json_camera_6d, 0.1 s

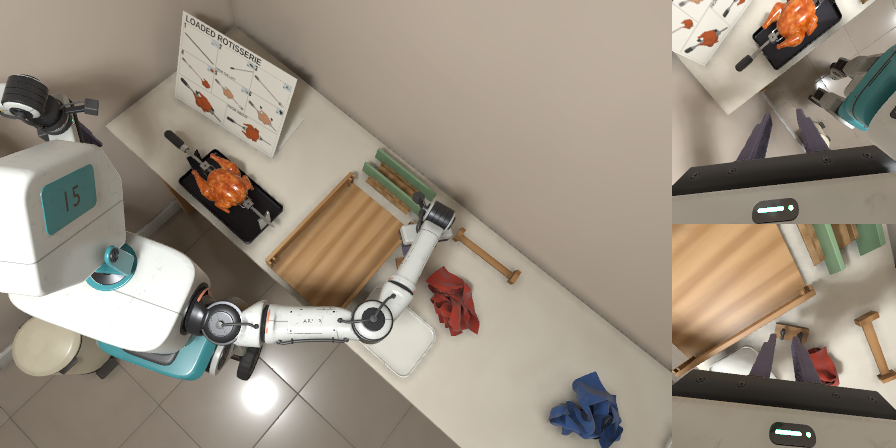R 225 76 1229, -8 36 93, 98 -13 14, 29. L -574 -168 1000, -5 24 97, 36 91 -21, 46. Base. Camera 1286, 9 -32 -94
{"right": {"position": [0.225, 0.076, 1.229], "rotation": [-0.175, -0.922, 0.345, 0.981, -0.134, 0.138], "gripper": 0.029}, "left": {"position": [-0.574, -0.168, 1.000], "rotation": [0.932, -0.339, 0.132, 0.360, 0.910, -0.205], "gripper": 0.046}, "base": [0.000, 0.000, 0.000]}

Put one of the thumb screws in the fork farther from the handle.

{"right": {"position": [0.266, 0.089, 1.243], "rotation": [-0.141, -0.940, 0.311, 0.986, -0.106, 0.125], "gripper": 0.029}, "left": {"position": [-0.574, -0.168, 1.000], "rotation": [0.931, -0.339, 0.133, 0.360, 0.910, -0.206], "gripper": 0.046}, "base": [0.000, 0.000, 0.000]}
